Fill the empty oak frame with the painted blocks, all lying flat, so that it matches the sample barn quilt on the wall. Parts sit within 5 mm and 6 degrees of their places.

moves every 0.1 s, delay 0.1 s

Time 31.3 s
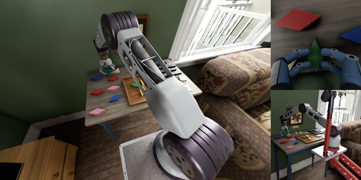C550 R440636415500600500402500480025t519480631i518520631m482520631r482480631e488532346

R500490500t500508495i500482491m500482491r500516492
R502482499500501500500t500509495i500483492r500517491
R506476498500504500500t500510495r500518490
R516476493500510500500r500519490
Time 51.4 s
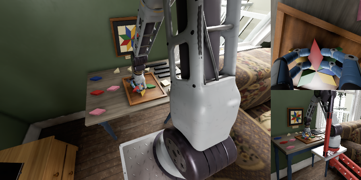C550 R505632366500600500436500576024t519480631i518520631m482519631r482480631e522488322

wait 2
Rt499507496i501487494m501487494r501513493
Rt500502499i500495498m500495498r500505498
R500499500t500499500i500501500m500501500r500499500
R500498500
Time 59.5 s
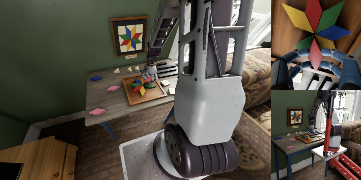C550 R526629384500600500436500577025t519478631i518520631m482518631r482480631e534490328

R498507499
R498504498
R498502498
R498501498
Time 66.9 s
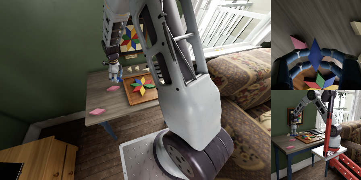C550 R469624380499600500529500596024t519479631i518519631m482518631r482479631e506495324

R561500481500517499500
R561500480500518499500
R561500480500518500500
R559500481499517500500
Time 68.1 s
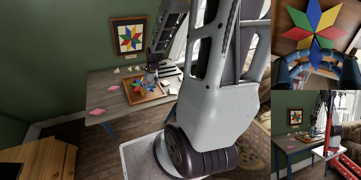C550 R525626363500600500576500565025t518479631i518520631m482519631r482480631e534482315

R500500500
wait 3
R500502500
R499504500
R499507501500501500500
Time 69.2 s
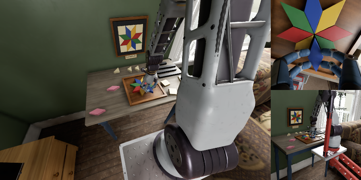C550 R525630363500600500577500564025t518479631i518520631m482519631r482480631e533484319

R497503503
R498502502
R498502502
R499501501
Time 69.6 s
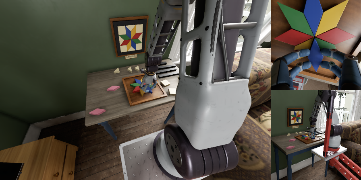C550 R524632364500600500577500564025t518479631i518520631m482519631r482480631e532486321

R500501500
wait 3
Rt500507496i500488494m500488494r500512494
R500499500t500501500i500499500m500499500r500501500
R500498500t500499500i500501500m500501500r500499500
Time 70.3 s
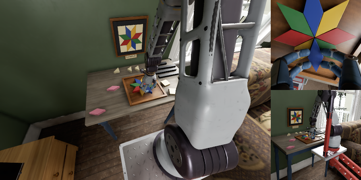C550 R524632364500600500577500564025t518479631i518520631m482519631r482480631e532486321

R500498500
R501496501t500498500i500502500m500502500r500498500
R504492502500498500500t500497500i500504500m500505500r500497500
R514487507500494500500t500494500i500507500m500507500r500494500
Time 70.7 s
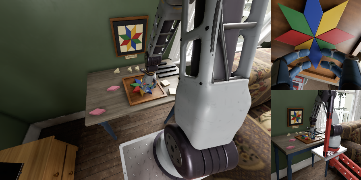C550 R524631364500600500577500564027t518477631i518520632m482520631r482479631e533485320

R526485513500489500500t500492501i500509499m500510499r500491499
R540489519500484500500t500491503i500511502m500511502r500489502
R550495524499479500500t500490507i500511506m500512506r500489506
R555499527500477500500t500490511i500512511m500510510r500491510
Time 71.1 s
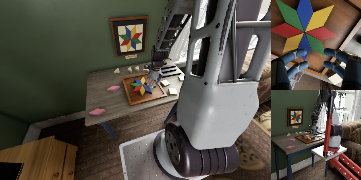C550 R535626370500600500565500576044t518469632i518529631m482529631r482471631e539484319

R554501526500477499500t500491511i500510512m500511513r500489513
R545504521500481499500t500495508i500507509
R533506516500486499500
R519505510501492499500t500499502
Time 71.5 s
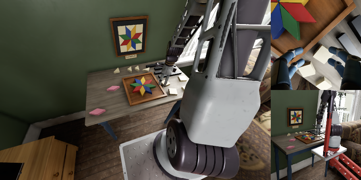C550 R557626381499600499538501593069t518458645i518543644m482543645r482457645e551488325

R508503504501496499500
R502501501
R501500501500500500500
R500500500t500499499
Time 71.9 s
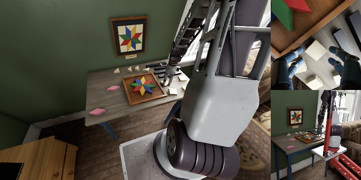C550 R562628384500600500530500595071t519457647i518544646m482544646r482456646e553490327

hold
Rt500499500
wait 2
R500502501t500504495i500496495m500497495r500504495
R499505501500499500500t500505494i500495493m500495493r500505493
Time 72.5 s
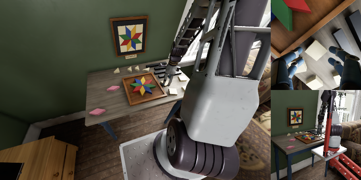C550 R562628384500600500530500595072t519456647i518544646m482544646r482456646e553490327

R499509501t500505493i500495493r500505493
R499513500t500504493i500496493m500496493r500504493
R500515500t500503495i500496493m500496493r500504493
R500514500t500503496i500496493m500495493r500505493
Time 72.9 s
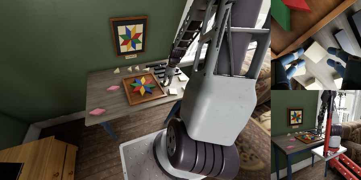C550 R562632384500600500529500596059t518462639i518537639m482538639r482463639e554492330

R500511500i500496494m500495494r500505494
R500507500t500502498i500495497m500495497r500505497
R500503500t500503496i500495498m500495498r500504498
Rt500504496i500495500r500505500
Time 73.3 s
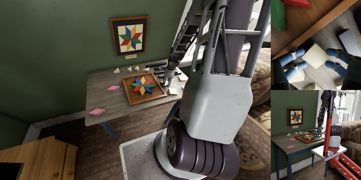C550 R562636384500600500529500596051t518465635i518532631m482531631r482469631e554495333

Rt500504497i500495500m500495500r500505500
Rt500504499i500501500m500495500r500500501
Rt500499501m500495500r500500499
Rt500502500i500494498m500495498r500506498
R500500500t500508497i500485494m500487494r500514494
R500496500t500514495i500479491m500480490r500522491
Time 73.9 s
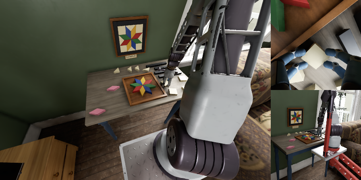C550 R562636384500600500529500596046t518468632i518530631m482527631r482471631e554495333

R500490500t500515494i500477490m500479489r500523489
R498481499
R494474495500501500500
R484476487500503500500
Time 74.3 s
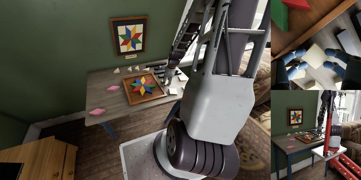C550 R562632384500600500529500596045t519468632i518529631m482527631r482471631e553492330

R474482478500505500500
R464491469500508500500
R458498463499509500500
R462503467499508500500
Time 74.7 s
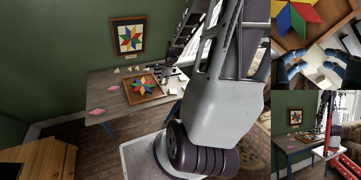C550 R551624374500600501537499593045t519468632i518529631m482527631r482471631e547485320

R471504475500506501500
R483504485500504501500
R492503493
hold
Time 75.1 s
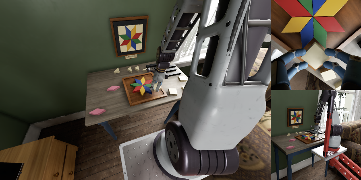C550 R538626363500600500545500589045t519468632i518529631m482527631r482471631e541482315

hold
R500500500
hold
hold
hold
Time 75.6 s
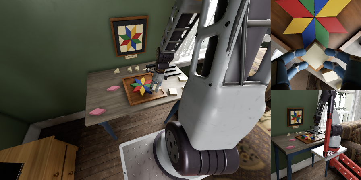C550 R538626362500600500546500589045t519468632i518529631m482527631r482471631e540482315

hold
R500501500
R500503501
R500507501
R500510501500499500500
R499510500
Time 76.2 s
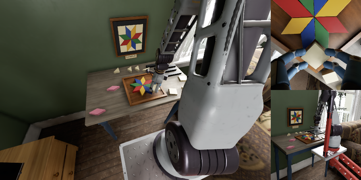C550 R538628363500600500545500589045t519468632i518529631m482527631r482471631e540483316

R499509500
R499507501
R498504501t499515493r500523490
R498502501
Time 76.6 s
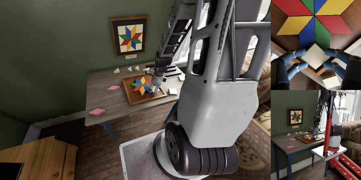C550 R537632363500600500545500589045t519468632i518529631m482527631r482471631e540485320

R499501501
hold
R500501500
hold
hold
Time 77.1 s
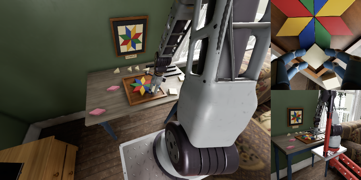C550 R537632363500600500545500589045t519468632i518529631m482527631r482471631e540485321

hold
R500499500t500508497i500488496m500489496r500512496
Rt500501500i500499500m500499500r500501500
R500497500t500499501i500501500m500501500r500499500
R500496500
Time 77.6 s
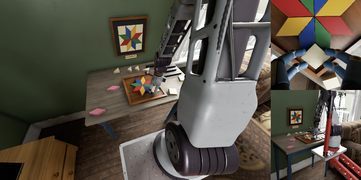C550 R537632363500600500545500589045t519468632i518529631m482527631r482471631e540485321

R500494500t500499502i500502500m500502500r500498500
R503493500500501500500t500497504i500505503m500505500r500495503
R511489499500504500500t500494508i500508508m500510508r500492508
R522487498500507500500t500490512i500506510m500513512r500493510
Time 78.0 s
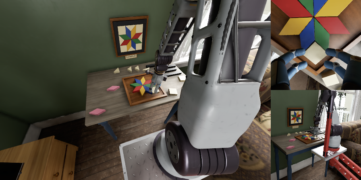C550 R538629363500600500546500589051t519466636i518533632m482530631r482468632e540484319

R536490497500512500500t500490510i500510513m500511514r500490513
R547495496500515500500m500507509r500493509
R552499496500517500500t500496502
R551502496500517499500t500499500
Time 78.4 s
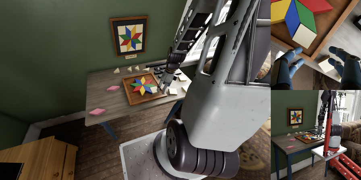C550 R555625362499600500562500578073t519455647i518544646m482544646r482456646e548482314

R542505497499514499500t500503499
R530505498499510499500t500502499
R517504499500506499500
R507502499
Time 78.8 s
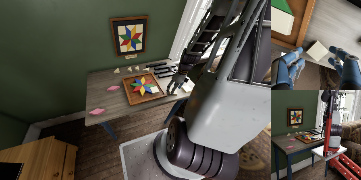C550 R571627361500600500576500565072t519456647i518544647m482544647r482456647e557483315

hold
R500501500
hold
hold
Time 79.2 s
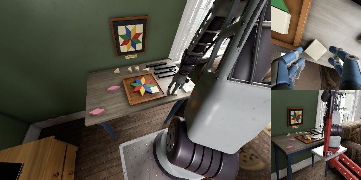C550 R572628361500600500576500564072t519456646i518544647m482544647r482456647e558483316

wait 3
R500502500t500504495i500497496m500497495r500503496
R499505500t500505493i500495494m500495493r500505494
R499509501t500505493i500495493r500505493
R499513501500499500500t500504493i500496493m500496493r500504493
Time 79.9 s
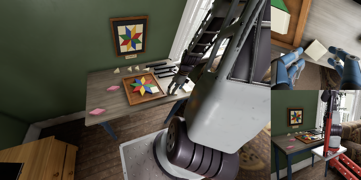C550 R572629361500600500576500565065t519460642i518541644m482540643r482459644e558484317

R500515501t500503495i500496493m500496493r500504493
R500515500i500496493m500495493r500504493
R500510500t500502498i500496493m500495494r500505493
R500506500t500502498i500495495m500495496r500505495
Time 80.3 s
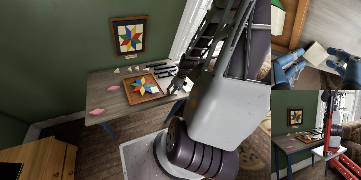C550 R572635361500600500576500565055t519464635i518535635m482535634r482465635e560487322

R500503500t500503497i500495498m500496498r500505498
Rt500503496i500495499m500496499r500504499
Rt500504497i500495500m500495500r500505500
Rt500504499i500500499m500495500r500501500
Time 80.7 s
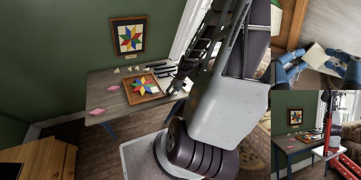C550 R572637361500600500576500565047t519467632i518530631m482530631r482470631e560488323

Rt500504500m500495500
Rt500502500i500495498m500496498r500505498
R500500500t500507498i500486496m500487495r500513495
R500496500t500513495i500479491m500480489r500521490
R500491500t500515494i500477490m500478488r500523489
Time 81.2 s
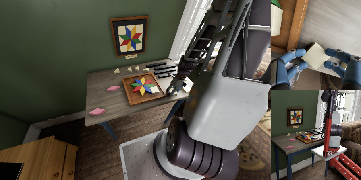C550 R572636361500600500576500565045t519469632i518530630m482527631r482471631e560488323

R498482501m500479489
R495476504500499500500
R487476510500497500500
R477481518500494500500
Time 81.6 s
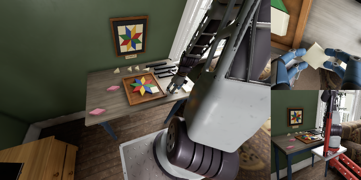C550 R571629362500600500575500566044t520469632i518529630m482527631r482471631e558484317

R466489528500491500500
R457495535499489501500
R452499538500488501500
R451500539500488500500
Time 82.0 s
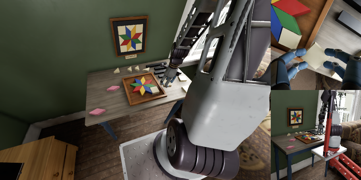C550 R556624373500600500567500575043t520470632i518529630m482527631r482471631e550484319

R452501539500488500500
R454503536500488501500
R463504529501490501500
R473504522501493501500
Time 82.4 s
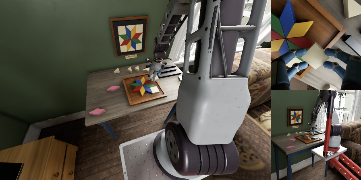C550 R535624389500600499552500586043t520470632i518529630m482527631r482471631e539490328

R485503513
R494502506500499500500
R498501501500499500500
hold
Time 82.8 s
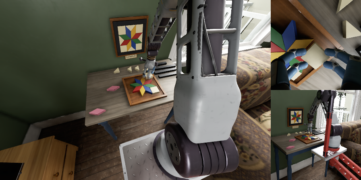C550 R527626396500600500546500589043t520470632i518529630m482527631r482471631e535494333

R500500500
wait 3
Ri501478491
hold
hold
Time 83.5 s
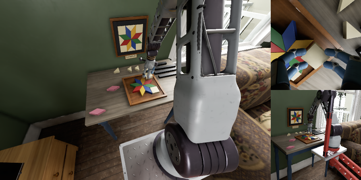C550 R527626396500600500545500589043t520470632i518529631m482527631r482471631e535494333

R500502500
R500504501
R500507501
R499509501
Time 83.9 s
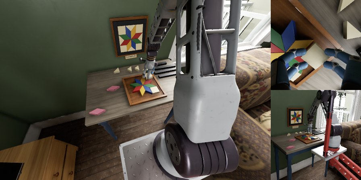C550 R527627396500600500545500589043t520470632i518529631m482527631r482471631e535494333

R499510500
R499510500
R500507499t499514493i501478491m501479490r501523490
R499503498
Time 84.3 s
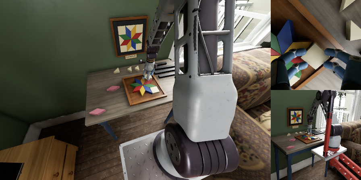C550 R527631396500600500545500589043t520470632i518529631m482527631r482471631e534496336

R499501498
R499502499
hold
hold
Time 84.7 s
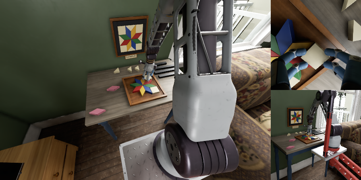C550 R526632395500600500545500589043t520470632i518529631m482527631r482471631e534497336

hold
Rt499508497i501488496m501489496r501512496
Rt500501500i500499500m500499500r500501500
R500499500t500499501i500501500m500501500r500499500
R500498500
R500496500500499500500t500499501i500502500m500502500r500498500
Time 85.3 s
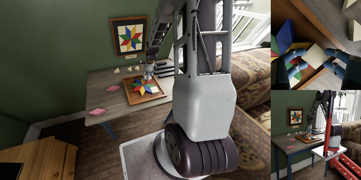C550 R526632395500600500545500589044t520469633i518529631m482527631r482470631e534497336

R499493501500497500500t500496504i500505503m500506501r500495503
R497488506500490500500t499496504i500505504m500507504r500495504
R494486512500481500500t499497502i500504503
R490489519500470500500t499500498
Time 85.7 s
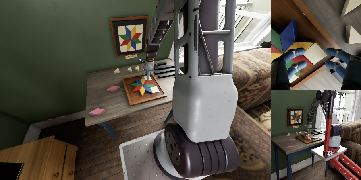C550 R525628397500600500535500594053t519465636i518534634m482533633r482466634e534496335

R487493524500460500500t500500498
R485497528500454500500t500500499
R484499530500452500500
R483501530500450500500
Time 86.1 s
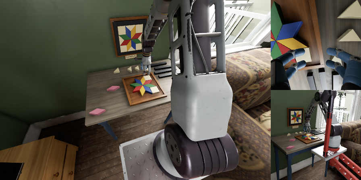C550 R519625408500600500474500597053t519465635i518535635m482535635r482465635e531499338

R483500530501450500500
R483500530500450501500
R484500530500450500500
R485502529501452500500
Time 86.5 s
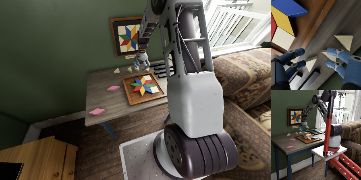C550 R512625421500600499415500552053t519465635i518535635m482535635r482465635e528507345

R485503527501456500500
R488505521500465500500
R492505515500475500500
R496504509501486501500
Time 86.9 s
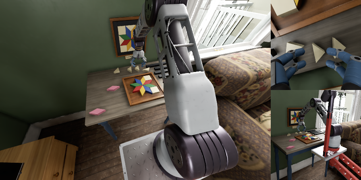C550 R506627432500600499400500495053t519465635i518535635m482535635r482465635e524516352

R498503504501494501500
R499501501500498500500
hold
hold
